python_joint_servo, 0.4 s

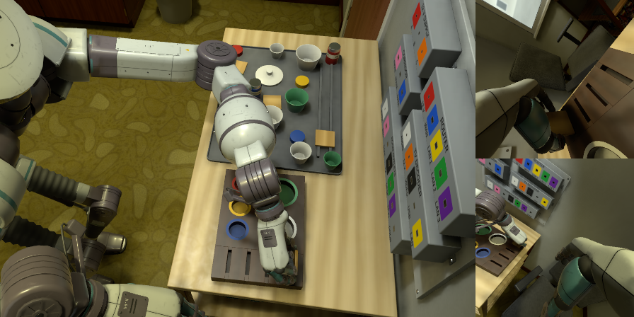R joints 44 103 18 127 -87 74 -138, 576 -395 321, 0 0 -100, 100 0 0, 119, tips 21 -14 152, 30 130 154, 6 130 155. L joints 112 18 -76 94 61 -59 -22, 813 -184 75, 51 5 -86, -4 100 4, 35, tips 21 -20 153, 22 -94 155, 8 -56 78. Torso joints 283. Base. Camera 727 -524 1060, -7 54 -84, 99 12 -1
right.servo_j([0.762, 1.805, 0.322, 2.215, -1.524, 1.288, -2.407])
right.gripper.move(0.119)
right.move_thumb(0.021, -0.014, 0.152)
right.move_index(0.030, 0.130, 0.154)
right.move_middle(0.006, 0.130, 0.155)
left.servo_j([1.961, 0.313, -1.322, 1.636, 1.058, -1.025, -0.388])
left.gripper.move(0.035)
left.move_thumb(0.021, -0.020, 0.153)
left.move_index(0.022, -0.094, 0.155)
left.move_middle(0.008, -0.056, 0.078)
torso.move(0.283)
base.move(0.000, 0.000, 0.000)

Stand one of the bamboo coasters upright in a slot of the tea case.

right.servo_j([0.765, 1.807, 0.324, 2.213, -1.522, 1.290, -2.409])
left.servo_j([1.918, 0.372, -1.351, 1.763, 0.841, -0.924, -0.329])
left.gripper.move(0.019)
left.move_thumb(0.024, -0.040, 0.150)
left.move_index(0.024, -0.075, 0.152)
left.move_middle(0.008, -0.055, 0.079)
torso.move(0.281)
